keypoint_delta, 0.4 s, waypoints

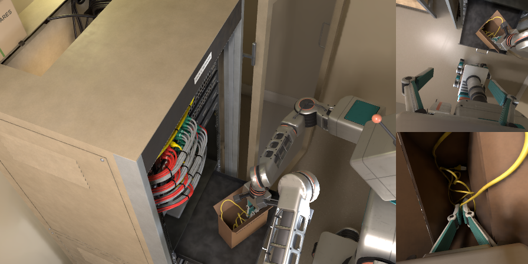R 129 1569 792, -11 99 -8, -59 0 81, 5. L 197 1177 530, 0 100 0, 41 0 91, 144. Camera 1645, -4 79 62, 100 6 0

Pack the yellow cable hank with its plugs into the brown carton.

R502495499502501494490500510
